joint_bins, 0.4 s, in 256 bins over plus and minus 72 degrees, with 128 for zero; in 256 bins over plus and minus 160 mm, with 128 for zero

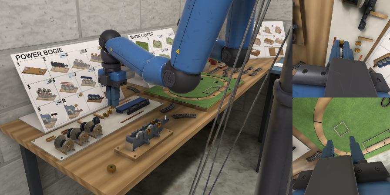R joints 39 -9 120 0 -112 1, 306 -400 117, 0 0 -100, -64 -77 0, 40. L joints -27 11 93 0 -104 104, 461 22 95, 1 -1 -100, 97 -23 1, 10. Torso joints 818. Base. Camera 33 772 460, 34 -86 -37, -93 -37 0

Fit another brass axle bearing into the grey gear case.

128 128 128 128 128 128 108 126 101 160 127 123 126 17 128 128 128 128
